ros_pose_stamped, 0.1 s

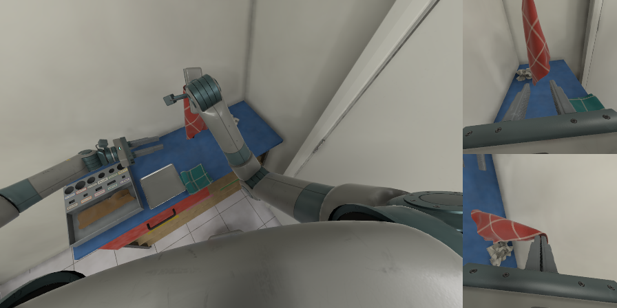R 687 35 1202, 82 20 -53, 55 -4 84, 2. L 632 228 984, 35 -89 -28, -93 -37 2, 47. Base. Head -12 58. Camera 122 -11 1608, 51 -11 -85, -21 -98 0
right_pose: {position: {x: 0.6874, y: 0.0346, z: 1.2024}, orientation: {x: 0.597, y: 0.639, z: 0.406, w: 0.265}}
right_gripper: {position: 0.0019}
left_pose: {position: {x: 0.6317, y: 0.2281, z: 0.9837}, orientation: {x: 0.666, y: -0.444, z: 0.493, w: 0.341}}
left_gripper: {position: 0.0468}
base: {forward: 0.0000, left: 0.0000, turn_left: 0.000}
head: {pan: -0.210, tilt: 1.014}

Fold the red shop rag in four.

right_pose: {position: {x: 0.7022, y: 0.0355, z: 1.1975}, orientation: {x: 0.620, y: 0.663, z: 0.352, w: 0.229}}
right_gripper: {position: 0.0000}
left_pose: {position: {x: 0.6321, y: 0.2280, z: 0.9833}, orientation: {x: 0.666, y: -0.444, z: 0.493, w: 0.341}}
